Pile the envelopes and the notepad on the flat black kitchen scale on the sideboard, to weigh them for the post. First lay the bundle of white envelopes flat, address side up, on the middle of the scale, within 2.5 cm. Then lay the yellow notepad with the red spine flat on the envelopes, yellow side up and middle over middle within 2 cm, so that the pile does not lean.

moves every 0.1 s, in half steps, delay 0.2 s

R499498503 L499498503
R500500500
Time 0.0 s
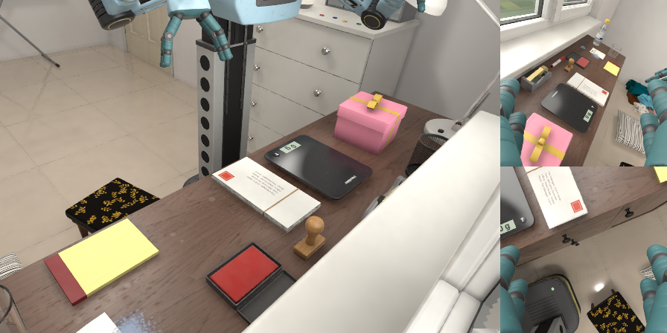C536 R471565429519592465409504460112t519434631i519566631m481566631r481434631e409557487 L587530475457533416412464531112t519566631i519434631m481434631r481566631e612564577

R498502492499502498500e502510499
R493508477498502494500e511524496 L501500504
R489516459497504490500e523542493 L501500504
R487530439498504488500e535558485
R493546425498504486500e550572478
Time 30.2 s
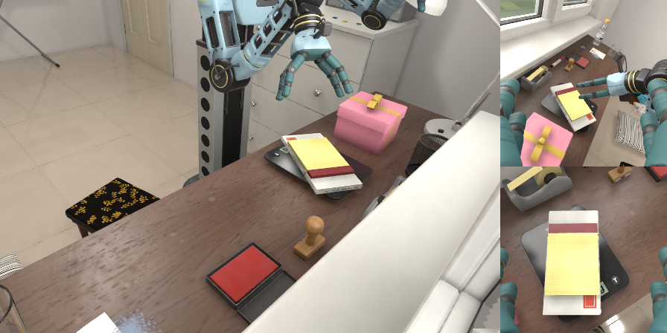C536 R536580426516580443404500473112t519426626i519574626m481574627r481426626e487595484 L587530475457533416412464531112t519566631i519434631m481434631r481566631e612564578

done
